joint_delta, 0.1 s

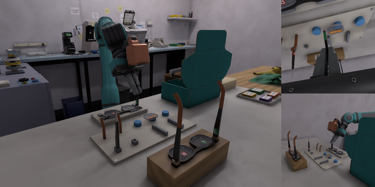R joints 11 -32 128 19 49 -32, 468 -21 114, 60 14 -79, -23 97 0, 4. Camera 1012 -263 304, -86 40 -32, 43 91 0

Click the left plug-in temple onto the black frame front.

R462437530467523559496
